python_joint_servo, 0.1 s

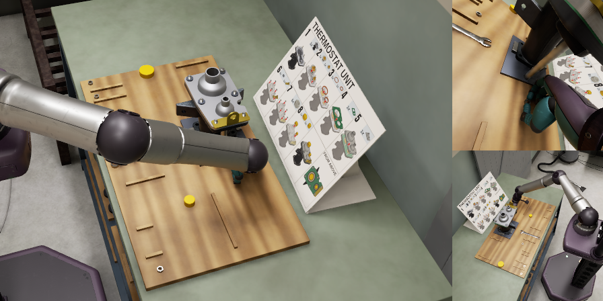R joints 43 87 47 61 -16 48 -95, 623 -85 810, 0 0 -100, 30 95 0, 2, tips 18 35 106, 18 59 107, 7 44 64, -9 41 58, -21 41 52. Torso joints 782. Base. Camera 175 -1045 2104, 26 61 -75, 94 -35 5
arm.servo_j([0.751, 1.518, 0.826, 1.062, -0.278, 0.841, -1.651])
arm.gripper.move(0.002)
arm.move_thumb(0.018, 0.035, 0.106)
arm.move_index(0.018, 0.059, 0.107)
arm.move_middle(0.007, 0.044, 0.064)
arm.move_ring(-0.009, 0.041, 0.058)
arm.move_little(-0.021, 0.041, 0.052)
torso.move(0.782)
base.move(0.000, 0.000, 0.000)

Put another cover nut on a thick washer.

arm.servo_j([0.757, 1.507, 0.826, 1.068, -0.279, 0.847, -1.650])
arm.gripper.move(0.000)
arm.move_thumb(0.018, 0.038, 0.104)
arm.move_index(0.019, 0.053, 0.105)
arm.move_middle(0.007, 0.045, 0.063)
arm.move_ring(-0.010, 0.042, 0.056)
arm.move_little(-0.021, 0.041, 0.051)
